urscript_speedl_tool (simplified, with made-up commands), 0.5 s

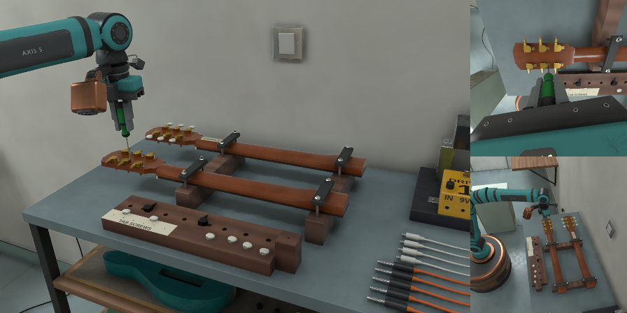R -288 365 988, 1 100 0, 97 -1 -25, 20. Base. Camera 555, -2 42 91, 100 4 0

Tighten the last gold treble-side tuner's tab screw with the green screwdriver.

speedl(in_tool([0.001, 0.000, -0.022, 0.00, 0.00, 0.01]), a=5)
rq_move(254)
set_base([0.000, 0.000, 0.000])
